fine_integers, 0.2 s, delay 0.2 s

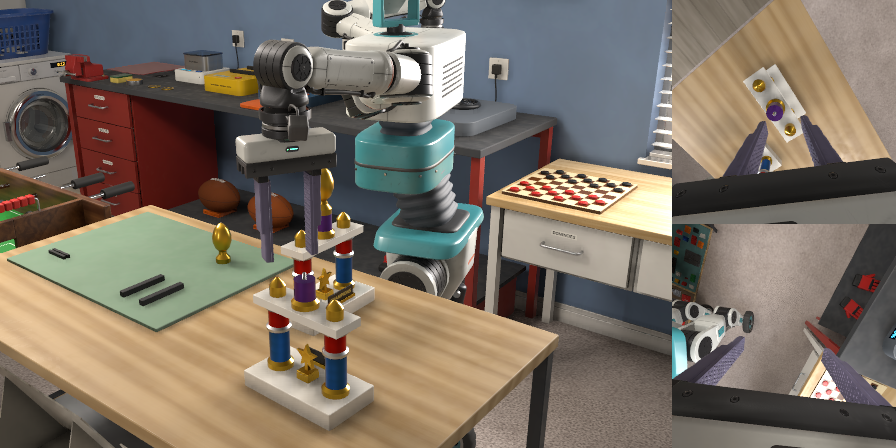R 138 -507 1093, 0 0 -100, 0 -100 0, 128. L -48 775 1098, 0 0 -100, 68 73 0, 55. Base. Camera -508 1646 1506, 38 -85 -35, -92 -40 -1
13818,-50672,109318,31414,0,6,12800,-4782,77550,109837,11523,29223,29,5521,0,0,0

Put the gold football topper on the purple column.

13846,-50628,109289,31416,1,-1,12800,1996,78510,108621,6978,30633,-7,5521,2,-2,0
